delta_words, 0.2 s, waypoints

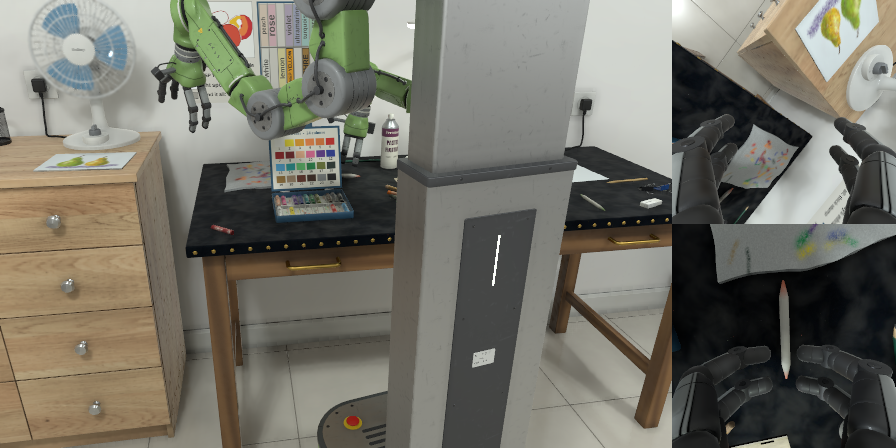R 36 461 1546, -20 98 1, 6 1 100, 25, tips 18 -20 130, 18 21 130, -18 20 131, -18 -21 130. L -375 260 1328, -26 89 36, -69 -44 58, 112, tips 18 64 147, 18 -64 147, -18 -64 147, -18 64 147. Base. Camera 506, 0 39 92, 100 0 0

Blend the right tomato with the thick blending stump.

R left 6 down 19 away 2 ccw 1 tipright 7 close 1t500500500i500500500m500500500r500499501 L left 1 down 1 away 1 tipaway 0 close 1t500500500i500500500m500501500r500500500 B501501500
